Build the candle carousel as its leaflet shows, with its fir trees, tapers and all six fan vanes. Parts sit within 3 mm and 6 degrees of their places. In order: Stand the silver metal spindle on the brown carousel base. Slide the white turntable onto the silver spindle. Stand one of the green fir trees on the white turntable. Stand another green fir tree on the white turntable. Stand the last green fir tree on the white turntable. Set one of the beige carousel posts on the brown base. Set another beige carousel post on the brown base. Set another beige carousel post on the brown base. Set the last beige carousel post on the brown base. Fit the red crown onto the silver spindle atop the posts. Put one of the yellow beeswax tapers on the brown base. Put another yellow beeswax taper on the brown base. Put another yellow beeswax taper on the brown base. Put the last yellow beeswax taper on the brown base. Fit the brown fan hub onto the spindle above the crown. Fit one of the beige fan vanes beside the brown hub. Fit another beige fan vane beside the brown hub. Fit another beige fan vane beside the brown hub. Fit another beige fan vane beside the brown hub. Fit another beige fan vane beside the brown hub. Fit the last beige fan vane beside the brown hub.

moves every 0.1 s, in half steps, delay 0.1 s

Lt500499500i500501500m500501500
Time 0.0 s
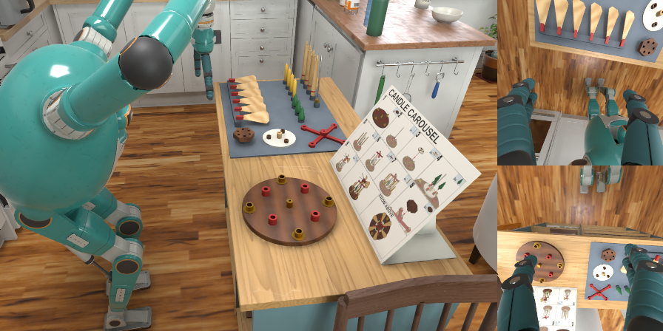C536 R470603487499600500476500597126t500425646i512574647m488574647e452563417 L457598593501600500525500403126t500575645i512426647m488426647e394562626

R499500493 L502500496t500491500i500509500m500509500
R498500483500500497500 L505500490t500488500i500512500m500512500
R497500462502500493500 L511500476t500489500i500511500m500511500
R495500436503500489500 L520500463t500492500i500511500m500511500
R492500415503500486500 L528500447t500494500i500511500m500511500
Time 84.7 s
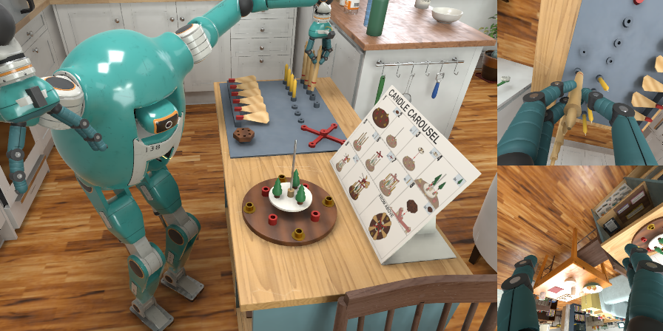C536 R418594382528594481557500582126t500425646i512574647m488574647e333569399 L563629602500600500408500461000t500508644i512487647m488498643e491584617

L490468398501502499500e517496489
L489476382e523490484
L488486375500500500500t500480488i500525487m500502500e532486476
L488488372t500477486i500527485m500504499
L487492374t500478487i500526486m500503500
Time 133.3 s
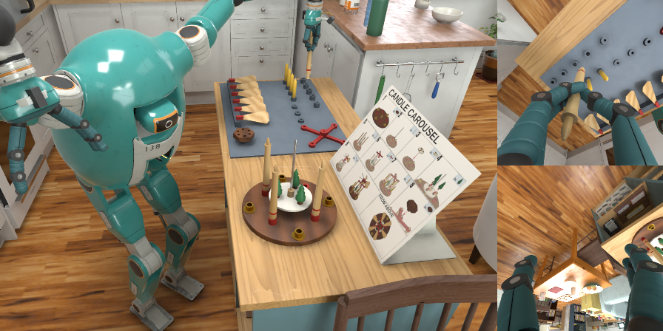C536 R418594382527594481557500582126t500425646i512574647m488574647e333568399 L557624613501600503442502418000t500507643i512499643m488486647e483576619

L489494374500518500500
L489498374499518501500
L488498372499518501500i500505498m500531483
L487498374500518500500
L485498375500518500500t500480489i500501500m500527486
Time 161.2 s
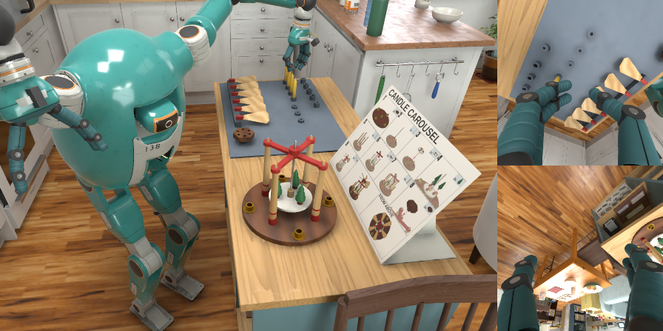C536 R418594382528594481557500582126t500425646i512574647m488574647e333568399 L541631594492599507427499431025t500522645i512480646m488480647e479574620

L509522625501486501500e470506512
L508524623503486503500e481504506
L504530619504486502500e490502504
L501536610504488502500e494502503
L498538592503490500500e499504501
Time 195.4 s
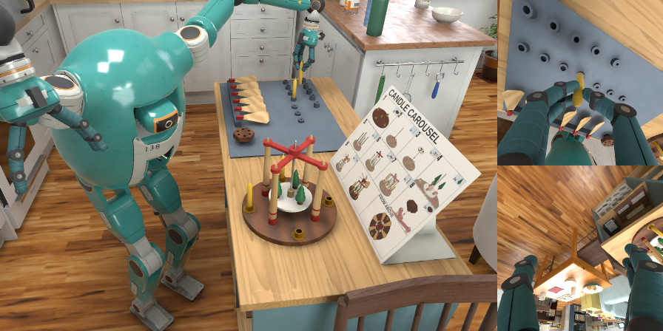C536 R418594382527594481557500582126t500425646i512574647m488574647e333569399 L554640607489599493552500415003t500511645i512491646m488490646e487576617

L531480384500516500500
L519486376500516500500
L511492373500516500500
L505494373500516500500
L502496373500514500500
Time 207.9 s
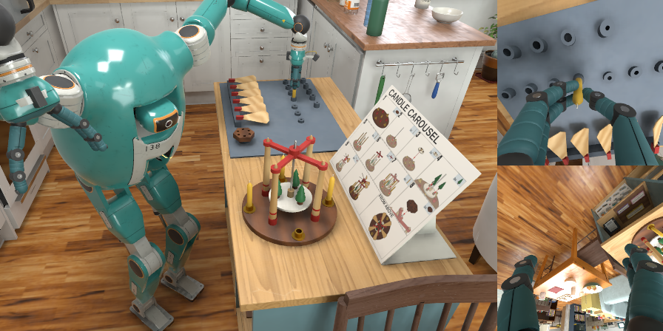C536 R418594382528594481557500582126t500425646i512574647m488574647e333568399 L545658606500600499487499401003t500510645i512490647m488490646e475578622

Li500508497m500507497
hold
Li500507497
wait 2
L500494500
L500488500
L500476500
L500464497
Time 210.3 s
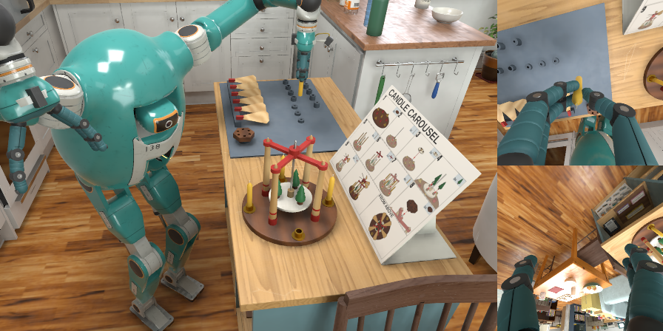C536 R418594382527594481557500582126t500425646i512574647m488574647e333568399 L541618534501600500487500401002t500510645i512491646m488490646e513575597

L495466377e565488399
L493466378e555484392
L493470378500500497500
L495470377500500497500
L494472375
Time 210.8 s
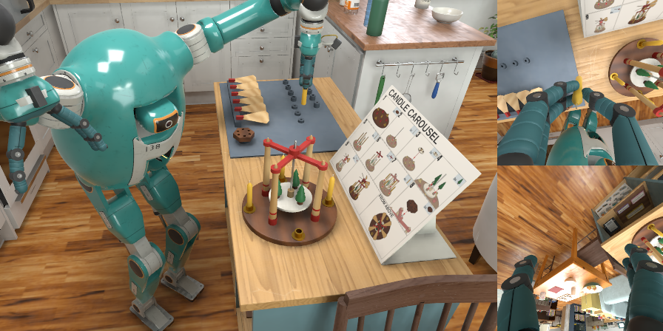C536 R418594382527594481557500582126t500425646i512574647m488574647e333568399 L540609497501600501488501401002t500510645i512491646m488490646e527571567

L494472375
L492476374e498474377
L492480374e483468379
L491484375e477478375
L491492375e468490374
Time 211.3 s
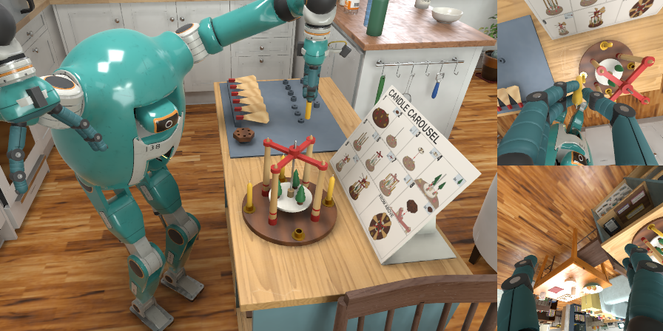C536 R418594382527594481557500582126t500425646i512574647m488574647e333568399 L538603466501600501488501401002t500510645i512491646m488490646e525565532

L488504375
L485518378
L482534383
L481556395500500497500
L484576409
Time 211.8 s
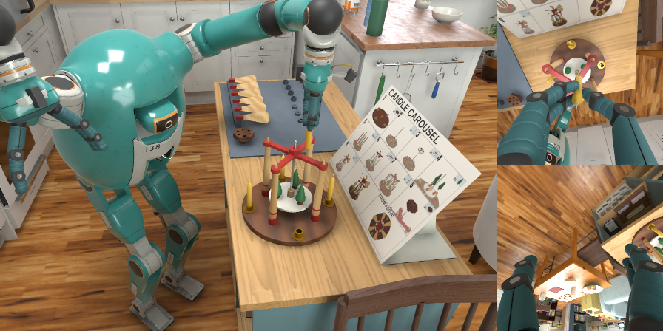C536 R418594382527594481557500582126t500425646i512574647m488574647e333569399 L533609430501600501488502401002t500510645i512491646m488490646e511570498

L487596424499500496500
L494608440
L499612457500500497500
L502608473500500497500
L503590486
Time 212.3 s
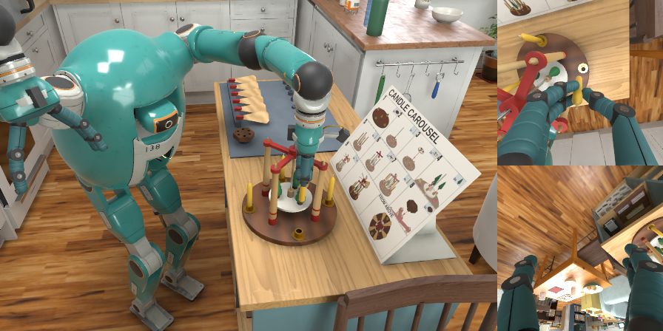C536 R418594382527594481557500582126t500425646i512574647m488574647e333569399 L531637416504600502488503401002t500510645i512491646m488490646e502586484

L505568493
L503544497
L500526500
L500512500
L500506500
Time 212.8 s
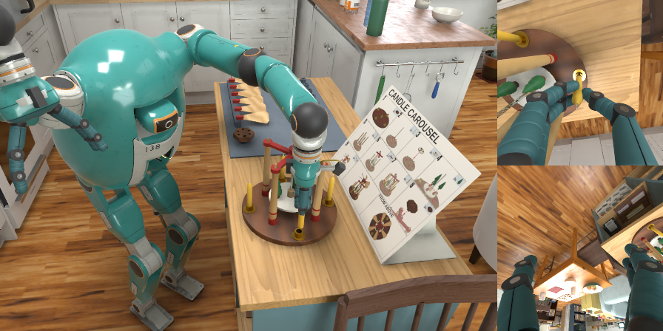C536 R418594382528594481557500582126t500425646i512574647m488574647e333569399 L532648415504600502488502401002t500510645i512491646m488490646e503592484

L500502500
hold
hold
L500500500
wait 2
L500502500
L500504500500500503500
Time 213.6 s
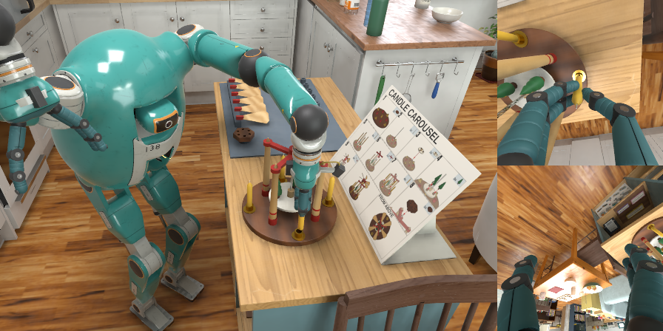C536 R418594382528594481557500582126t500425646i512574647m488574647e333569399 L532649415504600502488502401002t500510645i512491646m488490646e503592484

L500506500
L499508501501502504500
L499510501
L500512500499500501500
L500510500
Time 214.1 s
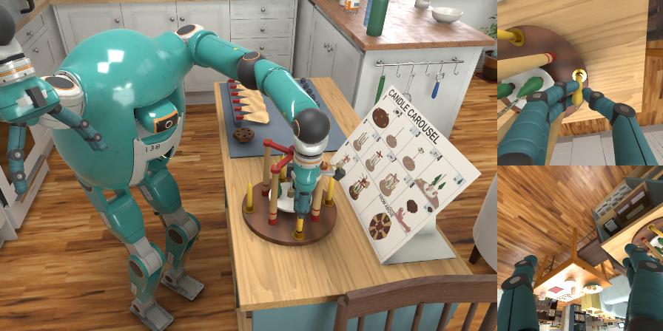C536 R418594382528594481557500582126t500425646i512574647m488574647e333569399 L532651415501600501487502401002t500510645i512491646m488490646e503594483

L501510501
L500512500
L500512500
L500510500
L500510500
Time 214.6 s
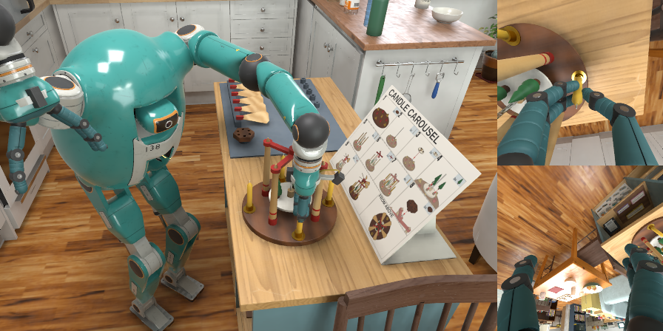C536 R418594382528594481557500582126t500425646i512574647m488574647e333569399 L532654415501600501487502401002t500510645i512491646m488490646e504595484

L500510500
L500508500
L500504500
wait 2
Lt500496498i500503499m500503499
Lt500501500i500500501m500501500
Lt500501500i500498500m500498500
Lt500502500i500497500m500497500
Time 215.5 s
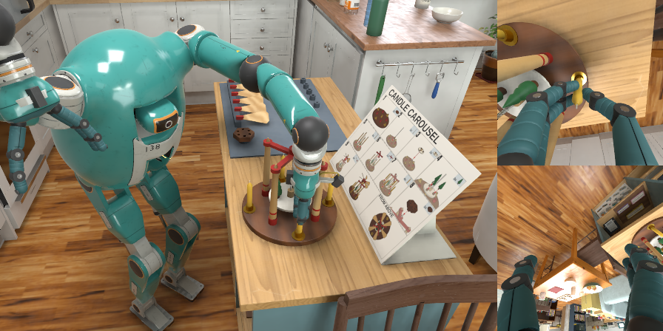C536 R418594382528594481557500582126t500425646i512574647m488574647e333569399 L532656415501600501487502401004t500511645i512490647m488490646e504596484

Lt500503500i500496500m500496500
Lt500508500i500491500m500491500
Lt500508500i500491500m500491500
Lt500506500i500494500m500494500
Lt500503500
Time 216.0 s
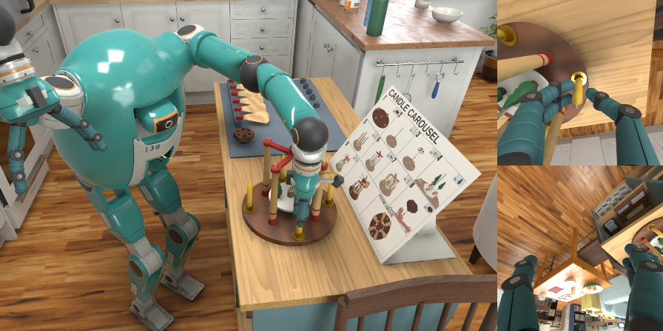C536 R418594382528594481557500582126t500425646i512574647m488574647e333569399 L532656415501600501487502401023t500520645i512480647m488480646e504596484

hold
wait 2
L500494500
L500484500
L500470500
L499454499
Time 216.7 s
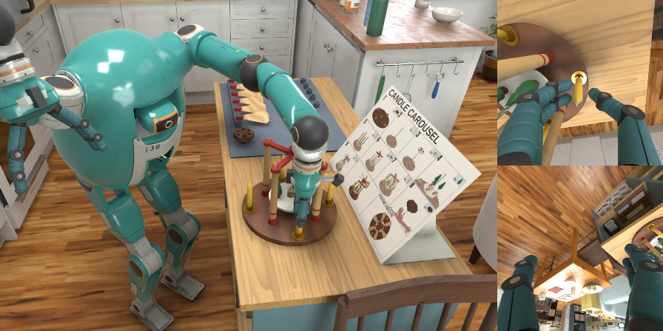C536 R418594382528594481557500582126t500425646i512574647m488574647e333569399 L532652415501600501487502401024t500521645i512480647m488480646e504594484

L494434497500504500500
L489418497500508500500t500505500i500496500m500496500
L483400502500512500500t500513500i500487500m500487500
L480392511500516500500t500520500i500480500m500480500
L483398529499516501500t500522500i500478500m500478500
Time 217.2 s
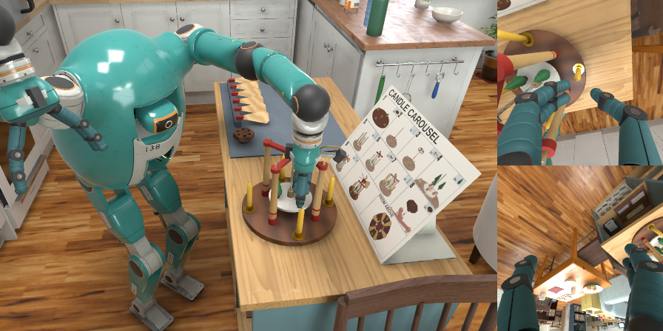C536 R418594382528594481557500582126t500425646i512574647m488574647e333569399 L529632415502600501480501402041t500530646i512472647m488472647e501582484

L487410545500514503500t500515500
L492426565501514501500
L491444579500512500500
L493462596499512501500
L496482610500512503500
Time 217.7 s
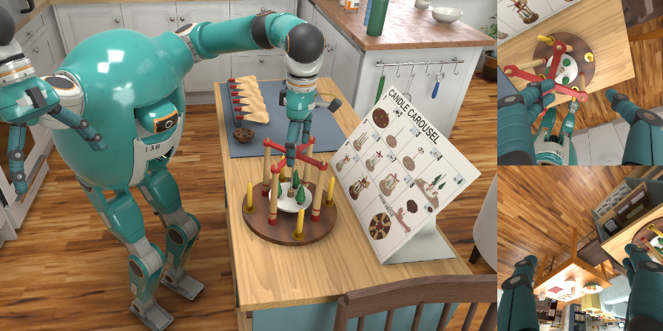C536 R418594382528594481557500582126t500425646i512574647m488574647e333569399 L525610434502600499466500406077t500548646i512454647m488454646e517569506

L498504622501510501500
L502526626501508501500e550504631
L504542625501508504500e539512627
L507556619501508504500
L507564613500508503500
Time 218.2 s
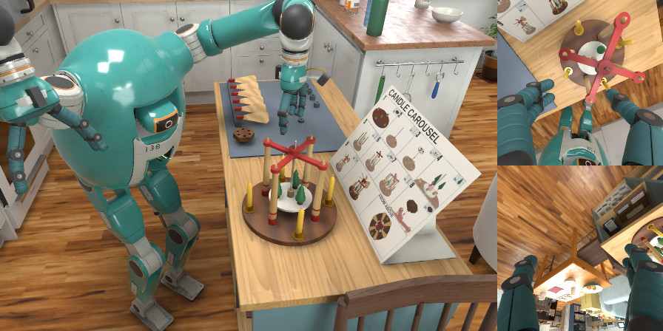C536 R418594382528594481557500582126t500425646i512574647m488574647e333569399 L525616464501600499459500409077t500548646i512454647m488453646e529571541

L506570609501508501500
L506576606501508501500
L506580604501506501500
L505580602501506501500
L503582601501508501500e473518601
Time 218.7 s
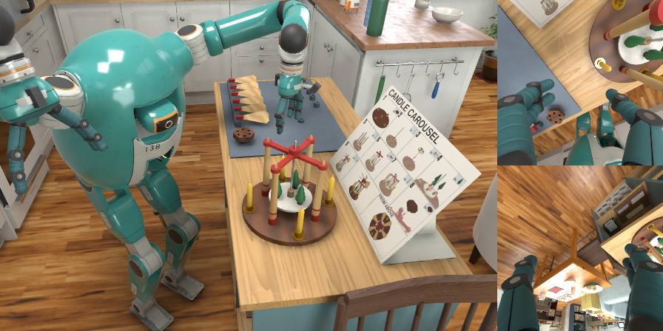C536 R418594382528594481557500582126t500425646i512574647m488574647e333569399 L527636493501600499453500412077t500548646i512454647m488453646e529580570

L502582596499508501500e465510595
L501574586499506501500
L501560572500504500500
L501542548
L500524527500502500500
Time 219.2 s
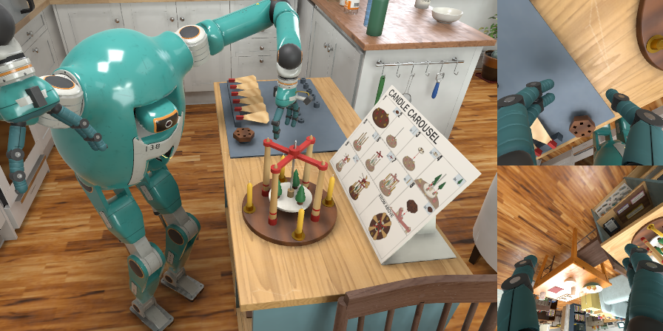C536 R418594382528594481557500582126t500425646i512574647m488574647e333568399 L528655516500600499448499415077t500548646i512454647m488453646e520582590

L501510510
hold
hold
hold
B500499502
B502495508
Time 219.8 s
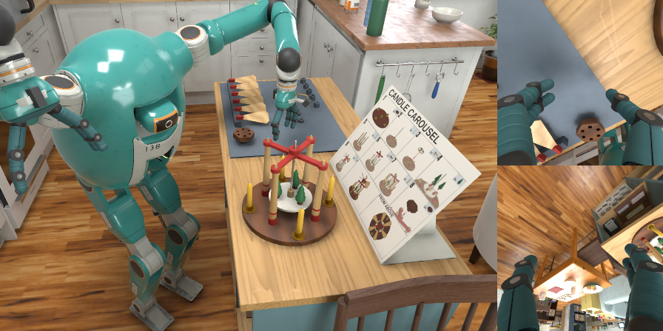C536 R418594382528594481557500582126t500425646i512574647m488574647e333568398 L528658518500600499447499415077t500548646i512454647m488453646e519582591

B503490515
B505485523
B506481529
B508477535
L500500500 B509474541
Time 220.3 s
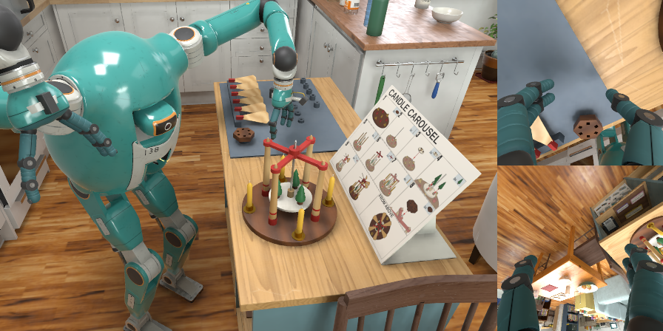C536 R427594375529594483550500587126t500425646i512574647m488574647e342568384 L524658521500600498455499411077t500548646i512454647m488453646e509582592

B510471546
B511468550
B512466554
B512464556
B513464557
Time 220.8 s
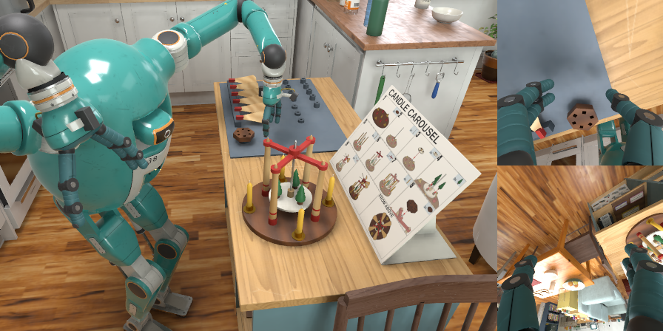C536 R448594364532594489532500595126t500425646i512574647m488574647e363568355 L515658525500600499473499404077t500548646i512454647m488453646e487582593

B513463558
B513463558
B513464557
B513466554
B511468551
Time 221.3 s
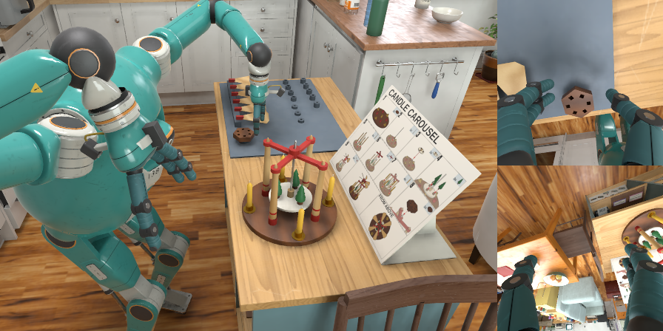C536 R474594356533594497511500599126t500425646i512574647m488574647e392568330 L505657528501600499495499400077t500548646i512454647m488453646e463582588

B510470547
B509473543
B508477537
B507480531
B505484524
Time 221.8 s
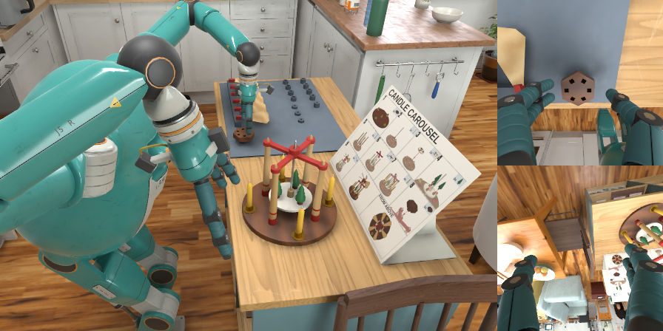C536 R495594354533594502495500600126t500425646i512574647m488574647e417568315 L497658528501600499511499401077t500548646i512454647m488453646e446582581

B503489518
B502494511
hold
hold
hold
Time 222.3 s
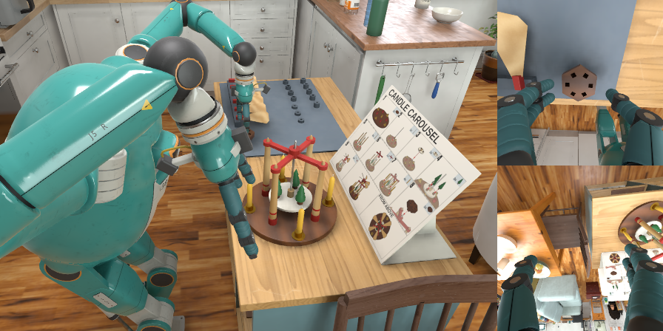C536 R498594354533594503492500600126t500425646i512574647m488574647e422568313 L496658529501600499513499401077t500548646i512454647m488453646e443582580

hold
hold
hold
hold
L500506500
L497512500
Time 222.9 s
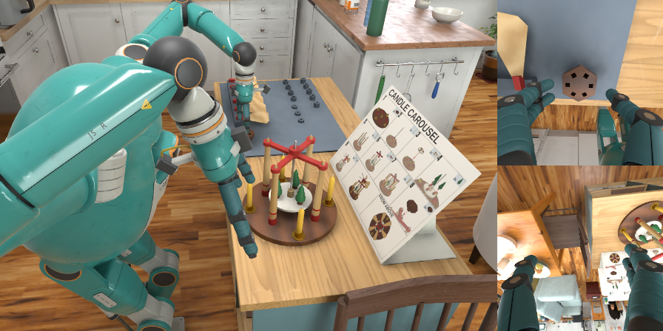C536 R498594354533594503492500600126t500425646i512574647m488574647e422568313 L496658529501600499513499401077t500548646i512454647m488453646e443582580

L497522500
L497530500
L497534500501500501500
L497532500
L499524499
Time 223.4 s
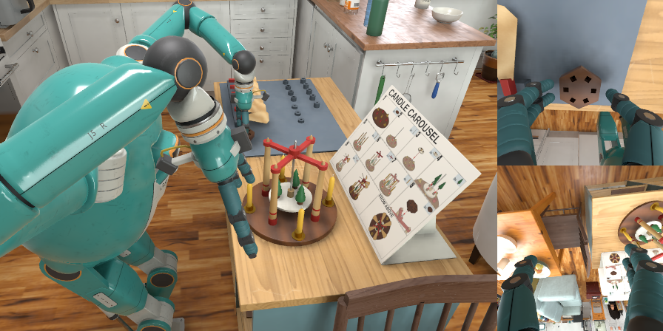C536 R498594354533594503492500600126t500425646i512574647m488574647e422568313 L495666529500600500513500401077t500548646i512454647m488453646e445585580

L500514500
L500506500
hold
hold
Lt500495500i500504500m500504500
Lm500505500
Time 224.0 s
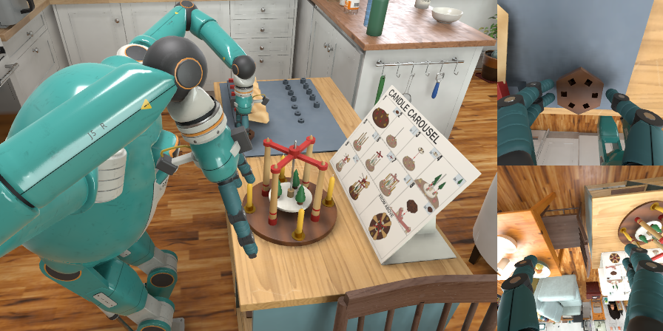C536 R498594354533594503492500600126t500425646i512574647m488574647e422568313 L495668529500600500513500401073t500546646i512455647m488455646e445586580

Lt500495500i500505500m500505500
Lt500496500i500505500m500505500
Lt500496500i500505500m500505500
Lt500495500i500505500m500505500
Lt500495500i500505500m500505500
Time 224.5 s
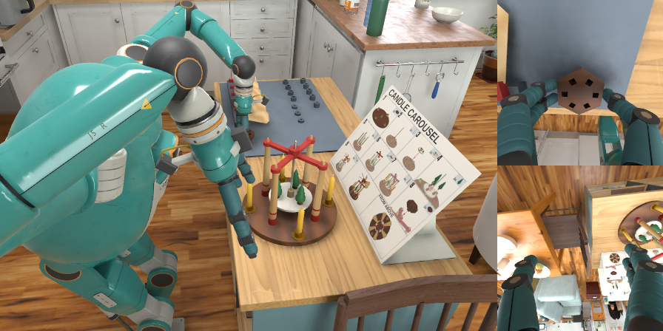C536 R498594354533594503492500600126t500425646i512574647m488574647e422568313 L495668529500600500513500401062t500540646i512461647m488461647e445586580

Lt500499500i500501500m500501500
Lt500496500i500503500m500503500
Lt500492499i500505499m500505500
Lt500490498i500507499m500507499
hold
Lt500491499i500508499m500508499
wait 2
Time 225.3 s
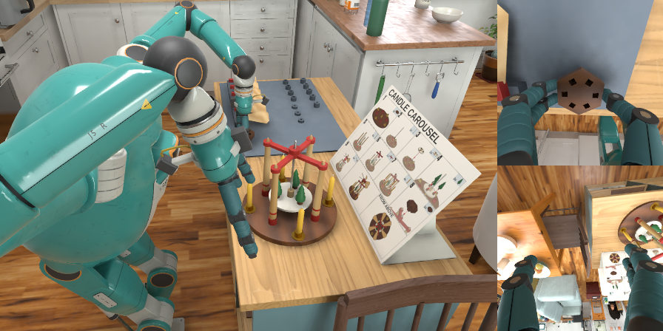C536 R498594354533594503492500600126t500425646i512574647m488574647e422568313 L495668529500600500513500401060t500539645i512462647m488462647e445586580

L500494500
L500488500
L500478500
L500466500
L503452494
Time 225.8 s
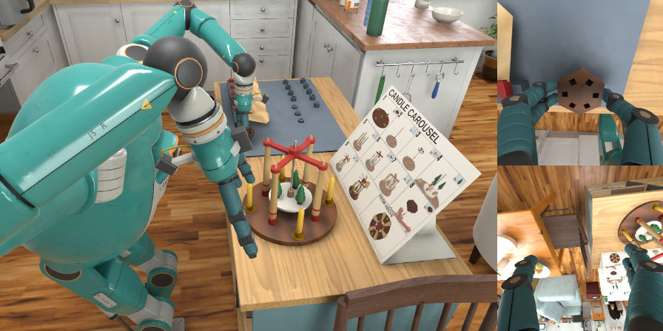C536 R498594354533594503492500600126t500425646i512574647m488574647e422568313 L495663529500600500514500401060t500539645i512462647m488462647e444584580

L506444483
L513436467
L520430448
L528426430e563482468
L533426415e578478458
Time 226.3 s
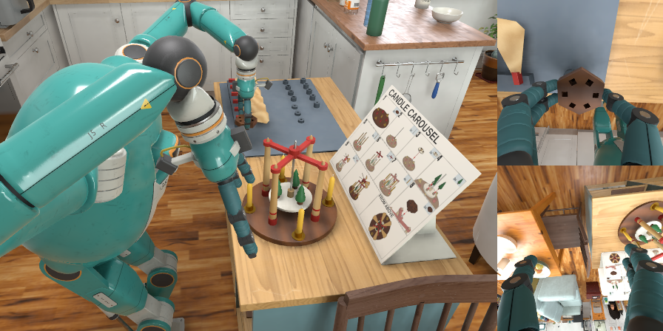C536 R498594354533594503492500600126t500425646i512574647m488574647e422568313 L499645518500600499514499401060t500539645i512462647m488462647e452580576

L536430407e587478444
L536434404
L538436402500502500500
L536438401
L538442400
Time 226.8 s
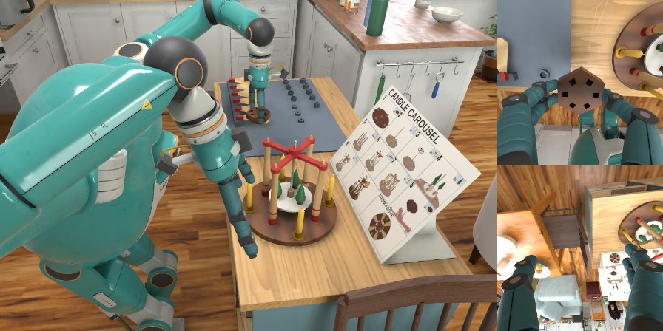C536 R498594354533594503492500600126t500425646i512574647m488574647e423569313 L508628494500600500513500401060t500539645i512462647m488462647e475575558

L538444400e562468408
L539444398
L538444397
L538450397
L538454397
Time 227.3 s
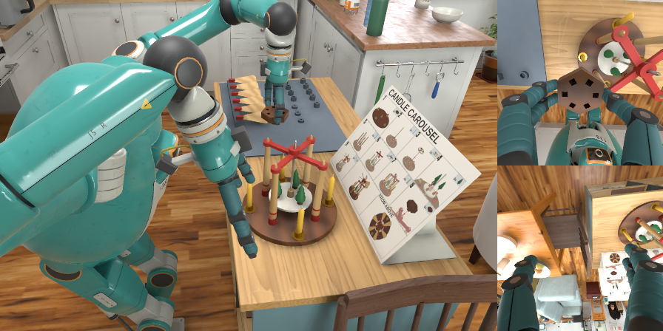C536 R498594354533594503492500600126t500425646i512574647m488574647e422568313 L518613466500600500513500401060t500539645i512462647m488462647e489567530

L536468404
L532480416
L524494440
L514504462
L506506483
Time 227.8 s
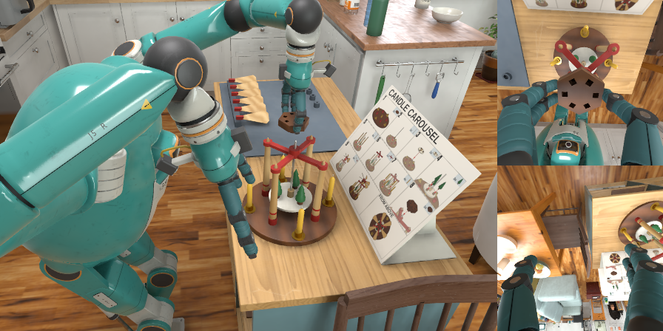C536 R498594354533594503492500600126t500425646i512574647m488574647e422568313 L527607444500600500513500401060t500539645i512462647m488462647e493565509

L503506494
hold
hold
hold
hold
hold
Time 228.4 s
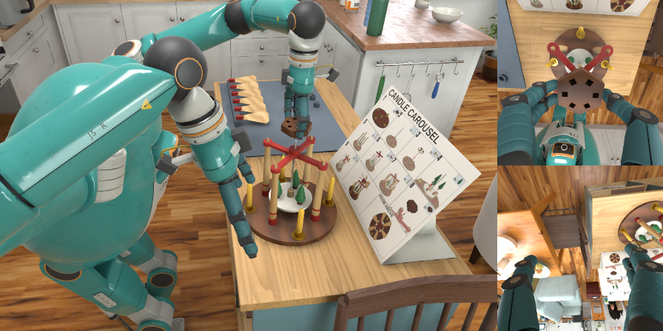C536 R498594354533594503492500600126t500425646i512574647m488574647e422568313 L527608443500600499513499401060t500539645i512462647m488462647e494566508

L499502501
L499504501
L501506501
L501508501499498501500
L501510501
L500510503
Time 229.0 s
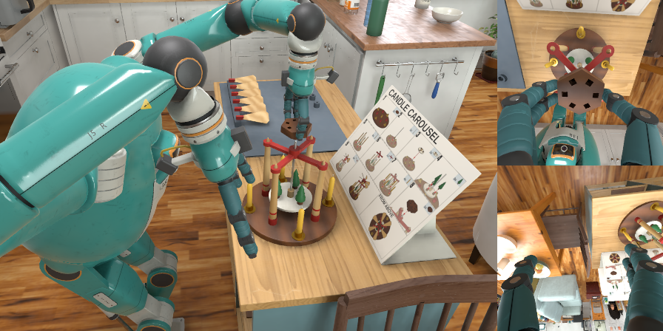C536 R498594354533594503492500600126t500425646i512574647m488574647e422568313 L527610443500600499514499401060t500539645i512462647m488462647e494567509

L500510503
L500510500
L500510500
L500510500
L500510500
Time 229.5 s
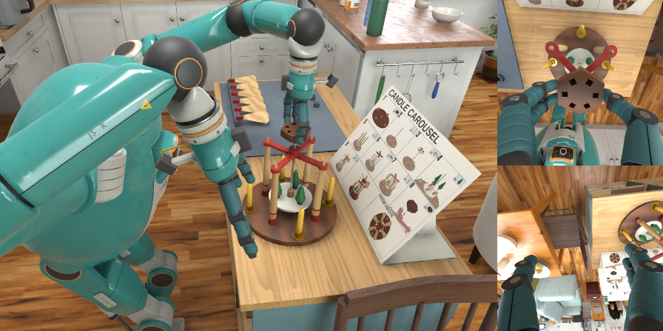C536 R498594354533594503492500600126t500425646i512574647m488574647e422568313 L527612444500600499513499401060t500539645i512462647m488462647e494568510

L500510500
L500510500
L500510500
L500510500
L500508500
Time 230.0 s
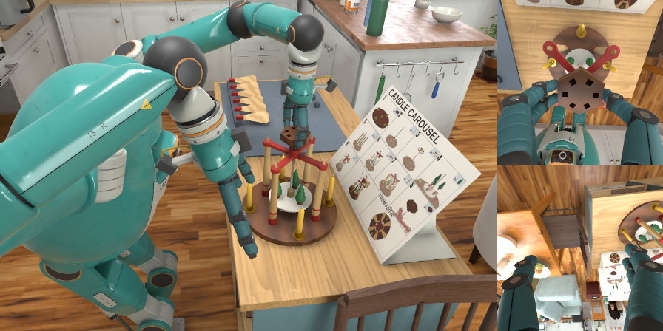C536 R498594354533594503492500600126t500425646i512574647m488574647e422568313 L527615444500600499513499401060t500539645i512462647m488462647e495570510

L500504500
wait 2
L500504500t500495500i500504500m500504500
Lt500499500i500500501m500500501
Lt500501500i500498500m500498500
Lt500503500i500497500m500497500
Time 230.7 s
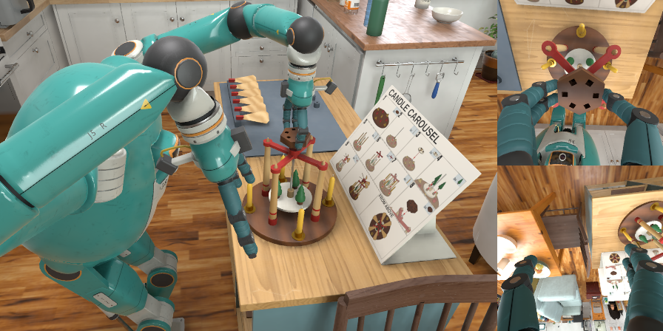C536 R498594354533594503492500600126t500425646i512574647m488574647e422568313 L527616444500600499514499401061t500540646i512461647m488461647e495570510

Lt500504500i500497500m500497500
Lt500505500i500495500m500495500
Lm500496500
hold
hold
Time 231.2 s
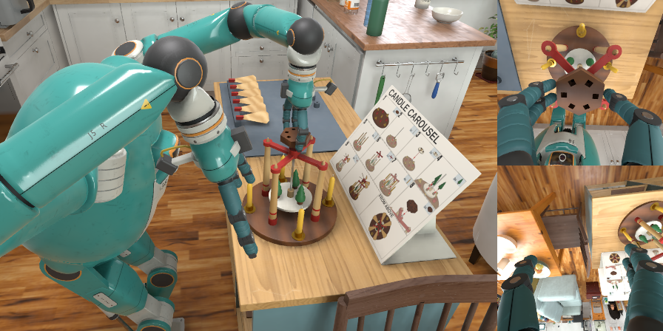C536 R498594354533594503492500600126t500425646i512574647m488574647e422568313 L527616444500600499514499401073t500545646i512456647m488456647e495570510

hold
L500492500e496488498
L500484503
L497474517
L492468535t500496500i500504500m500504500
L483466564t500488500i500511500m500512500
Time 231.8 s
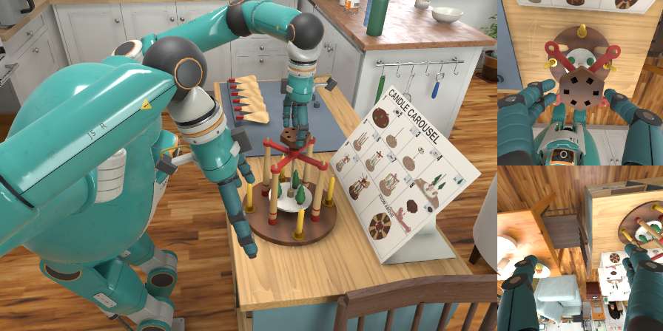C536 R498594354533594503492500600126t500425646i512574647m488574647e422568313 L526611447500600499514499401072t500545646i512456647m488456647e493567514

L478474591t500488500i500511500
L474488611t500488500i500512500m500512500
L471502622t500488500i500513500m500512500
L471512625t500488500i500513500m500513500
L470518623500500503500t500497499i500503499m500503499e442512605
